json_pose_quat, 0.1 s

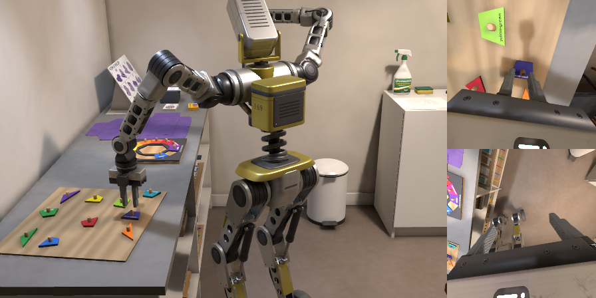R 394 -249 355, 0 0 -100, 0 -100 0, 110. L 27 548 55, 0 0 -100, -77 -64 0, 28. Base. Camera -1405 1116 794, 78 -51 -35, -56 -83 -3
{"right": {"position": [0.394, -0.249, 0.355], "rotation": [0.000, -1.000, 0.000, 0.000], "gripper": 0.110}, "left": {"position": [0.027, 0.548, 0.055], "rotation": [0.001, -0.906, 0.424, -0.002], "gripper": 0.028}, "base": [0.000, 0.000, 0.000]}

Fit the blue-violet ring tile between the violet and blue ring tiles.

{"left": {"position": [0.020, 0.550, 0.049], "rotation": [-0.002, -0.901, 0.433, -0.002]}}
